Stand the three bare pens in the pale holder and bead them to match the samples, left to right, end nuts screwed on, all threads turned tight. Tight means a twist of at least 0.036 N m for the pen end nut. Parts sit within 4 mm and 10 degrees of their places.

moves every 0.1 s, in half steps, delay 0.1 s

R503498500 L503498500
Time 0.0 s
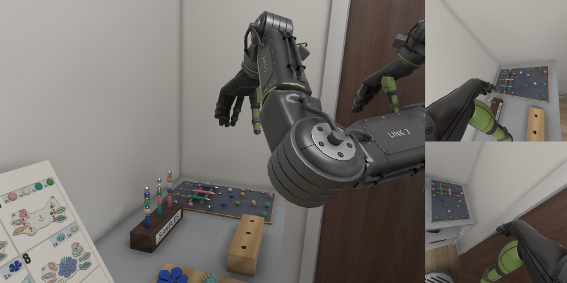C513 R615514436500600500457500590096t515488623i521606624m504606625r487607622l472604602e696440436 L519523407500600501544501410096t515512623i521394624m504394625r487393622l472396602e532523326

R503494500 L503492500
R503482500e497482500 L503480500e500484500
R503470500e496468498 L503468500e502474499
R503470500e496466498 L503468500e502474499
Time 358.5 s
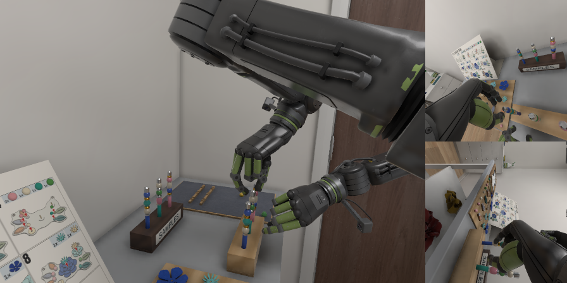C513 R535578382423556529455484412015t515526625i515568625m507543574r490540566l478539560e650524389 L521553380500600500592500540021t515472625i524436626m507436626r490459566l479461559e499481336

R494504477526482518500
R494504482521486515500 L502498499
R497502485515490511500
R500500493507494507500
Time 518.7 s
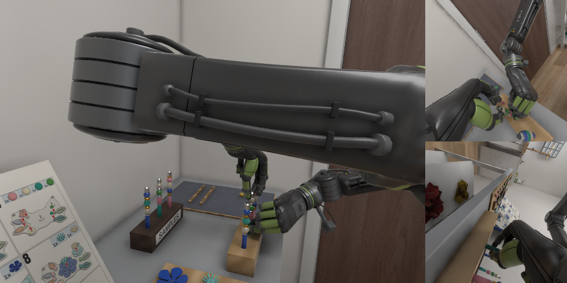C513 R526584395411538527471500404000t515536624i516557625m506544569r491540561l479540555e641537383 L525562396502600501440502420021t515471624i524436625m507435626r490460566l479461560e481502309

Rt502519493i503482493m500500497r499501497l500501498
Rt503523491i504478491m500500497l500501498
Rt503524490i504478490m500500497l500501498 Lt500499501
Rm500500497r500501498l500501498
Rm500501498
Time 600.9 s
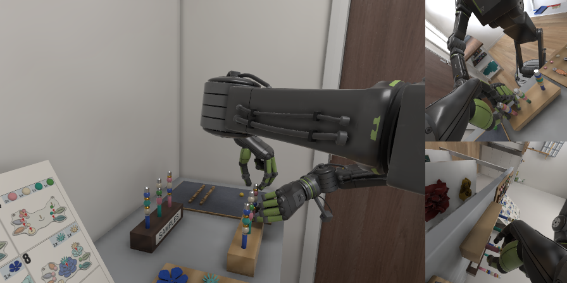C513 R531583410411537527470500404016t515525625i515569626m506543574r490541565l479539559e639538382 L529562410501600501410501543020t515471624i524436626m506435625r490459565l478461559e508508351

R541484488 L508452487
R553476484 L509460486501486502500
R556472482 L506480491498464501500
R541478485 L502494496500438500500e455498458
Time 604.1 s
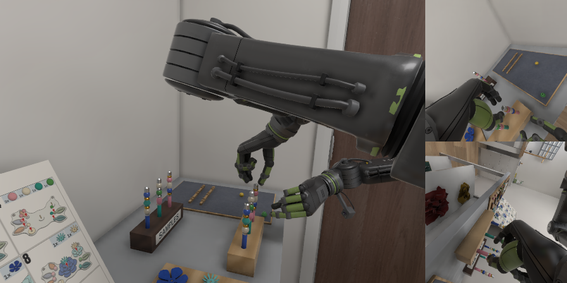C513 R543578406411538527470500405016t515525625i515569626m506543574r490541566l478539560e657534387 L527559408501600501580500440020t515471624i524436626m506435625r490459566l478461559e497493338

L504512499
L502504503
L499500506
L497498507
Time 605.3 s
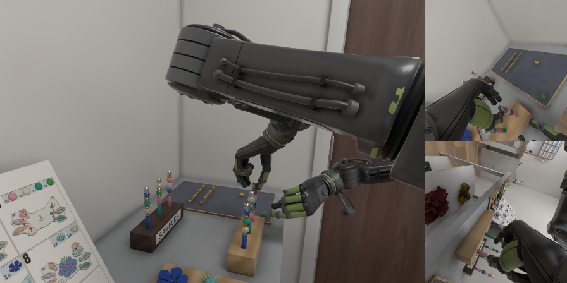C513 R543578406411538528470500405016t515525625i515569626m506543574r490541566l478539560e657535387 L527562410501600501580500440020t515471624i524436626m506435625r490459566l478461559e497494339

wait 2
L502496499
hold
L503498500
L503498500
hold
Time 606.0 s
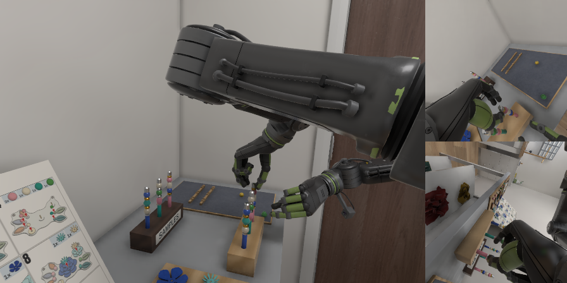C513 R543578406411538527470500404016t515525625i515569626m506543574r490541566l478539560e657535387 L526562410501600501580500440020t515471624i524436626m506435625r490459566l478461559e497494339

hold
L504494495
L504490492
L504476495
L505464496
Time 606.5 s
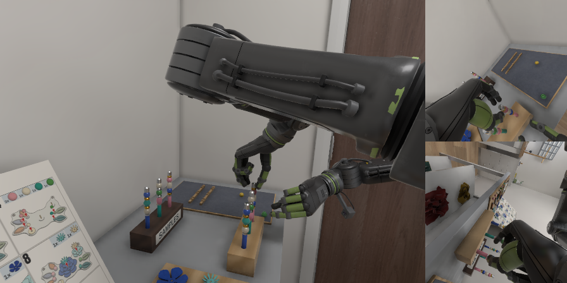C513 R543578406411538527470500404016t515525625i515569626m506543574r490541566l478539560e657535387 L526562410501600501580500440020t515471624i524436626m506435625r490459566l478461559e497494339

L512458489
L520462480
L517476485
L508490494
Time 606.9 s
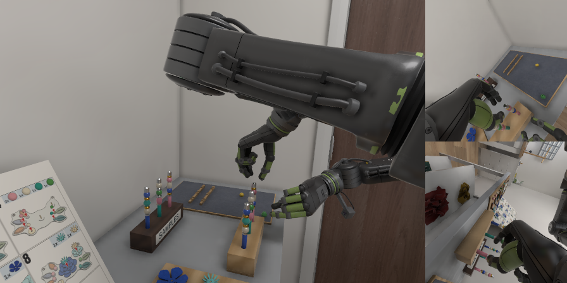C513 R543578406411538527470500404016t515525625i515569626m506543574r490541566l478539560e657535387 L529554408501600501580500440020t515471624i524436626m506435625r490459566l478461559e497491337

hold
L502498499
R506496498t500495500i500505500 L503494498t500507500i500494500m500494500
R522492499t500489500i500511500 L511478487t500515500i500485500m500485500
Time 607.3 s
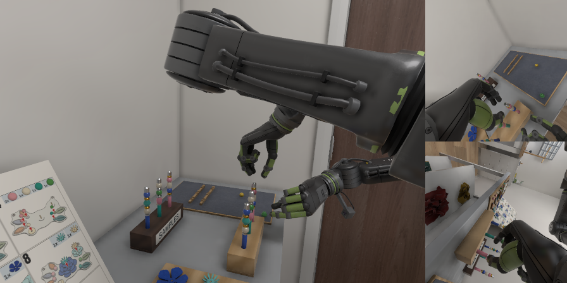C513 R543578406411538527470500404016t515525625i515569626m506543574r490541566l478539560e657535387 L529553407501600501580500440021t515471624i524435626m506435625r490459566l478461559e497490337

R542486500t500490500 L521458478
R560480498 L528442467e504470492
R570478498 L533434461e507462490
R575476498 L535428460e509464491
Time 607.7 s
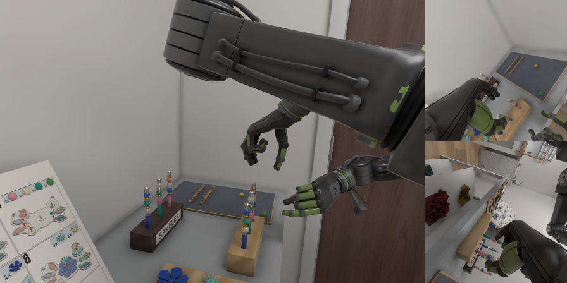C513 R553575406412537528470500405032t515515625i515579626m506543574r490541566l478539560e665533388 L533544402501600501580500440049t515485624i524421626m507421625r490459566l478461559e497486336

R573478499 L532432462e510468493
R562480500 L528440467e511470495
R547486500500498500500 L523454474e512474496
R526490498 L513472483e507486500
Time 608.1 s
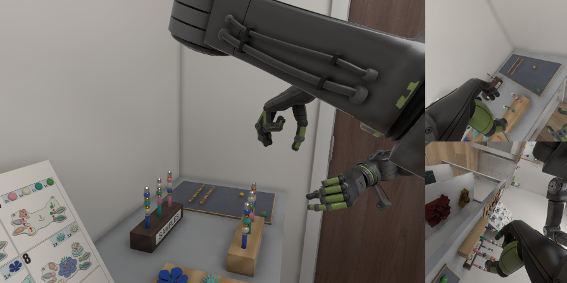C513 R567571406411537528470500405032t515514625i515580626m506543574r490541566l478539560e680529388 L540530394501600501580500440050t515486624i524421626m507421625r490459566l478461559e499479333

hold
hold
hold
R502498499
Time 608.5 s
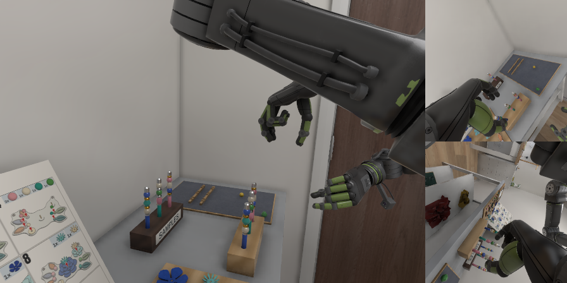C513 R569571406411537527471500404032t515514625i515580626m506543574r490541566l478539560e683528387 L541528393501600501580500440050t515486624i524421626m507421625r490459566l478461559e499477333

hold
hold
hold
hold
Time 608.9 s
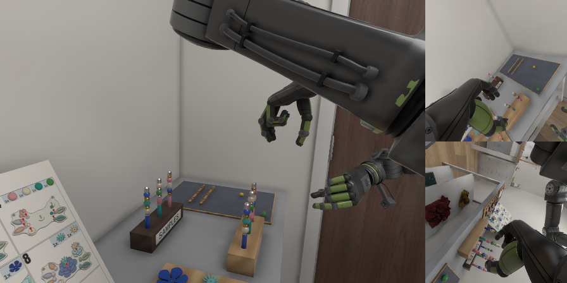C513 R570571406411537527471500404032t515514625i515580626m506543574r490541566l478539560e683528387 L541528393501600501580500440050t515486624i524421626m507421625r490459566l478461559e499477333

hold
hold
hold
hold
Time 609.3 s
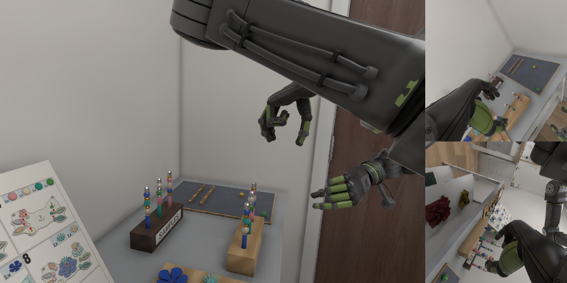C513 R570571406411537527471500404032t515514625i515580626m506543574r490541566l478539560e683528387 L541528393501600501580500440050t515486624i524421626m507421625r490459566l478461559e499477333

hold
hold
hold
hold
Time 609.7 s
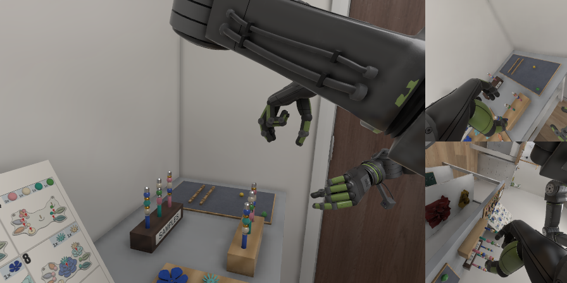C513 R570571406411537527471500404032t515514625i515580626m506543574r490541566l478539560e683528387 L541528393501600501580500440050t515486624i524421626m507421625r490459566l478461559e499477333

done
